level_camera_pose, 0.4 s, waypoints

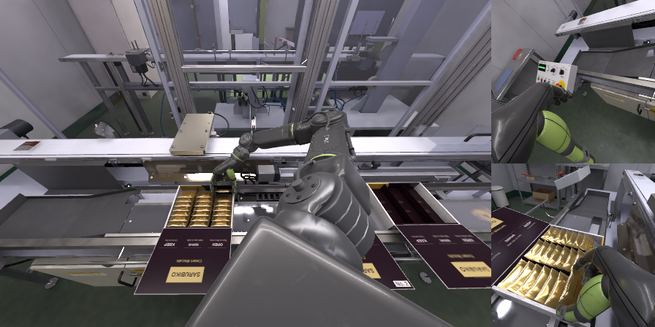R -93 557 400, -1 84 -55, -100 -2 -1, 45, tips 15 6 124, 15 88 125, 6 43 69, -10 40 61, -22 40 56. L -497 264 -52, 0 100 0, 83 0 -56, 96, tips 15 12 123, 21 -106 124, 4 -106 125, -13 -107 122, -28 -104 102. Base. Head -56 45. Camera 624, 0 71 71, 100 0 0
R477639350499584445400498499045t500500500i500500500m500500500r500500500l500500500 L376566237500600500583500444096t500500500i500500500m500500500r500500500l500500500 B500500500 E500500

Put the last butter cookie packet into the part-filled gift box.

R477643350499584445400498499030t500503500i501497500 E501500
